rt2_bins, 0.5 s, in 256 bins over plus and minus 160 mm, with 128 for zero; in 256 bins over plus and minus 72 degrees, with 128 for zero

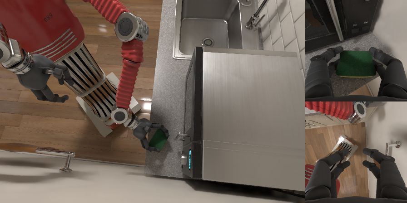R 424 -47 372, 8 7 -99, 64 -76 0, 33, tips 18 -25 146, 18 24 147, -18 25 147, -18 -24 147. L 729 110 58, 79 27 -55, 32 -95 0, 64, tips 18 40 147, 18 -40 147, -18 -44 147, -18 45 146. Camera 792 59 867, -28 17 -94, 63 77 -4

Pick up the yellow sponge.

0 128 128 128 128 128 128 187 128 128 128 128 128 128 128 128 128 128 128 128 120 141 214 120 150 149 125 128 128 128 128 128 128 128 130 127 128 125 128
